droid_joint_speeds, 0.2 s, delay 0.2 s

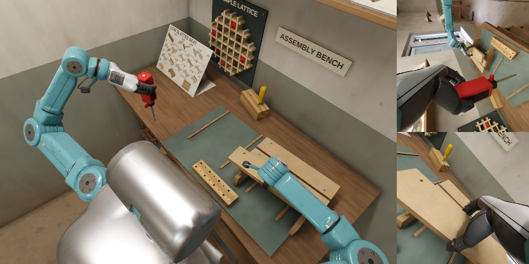R joints 93 34 -83 114 52 -91 81, 510 -108 181, 0 0 -100, 100 -6 0, 73, tips 15 1 125, 24 89 126, 6 89 125. L joints 125 95 -66 115 123 -76 -71, 379 378 452, 79 6 -61, -7 100 0, 36, tips 15 -21 124, 24 -72 126, 6 -71 125. Torso joints 314. Base. Camera 7 -170 959, 49 41 -77, 64 -77 0

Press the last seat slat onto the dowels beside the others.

[0.00, 0.01, 0.00, 0.01, 0.00, 0.01, 0.00, 0.39, 0.000, 0.000, 0.000, 0.000, 0.000, 0.000, 0.000, 0.000, 0.000, 0.00, -0.01, 0.00, 0.01, -0.01, 0.00, 0.02, 0.79, 0.000, 0.000, 0.000, 0.000, 0.000, 0.000, 0.000, 0.000, 0.000, 0.000, -0.003, 0.004, -0.04]
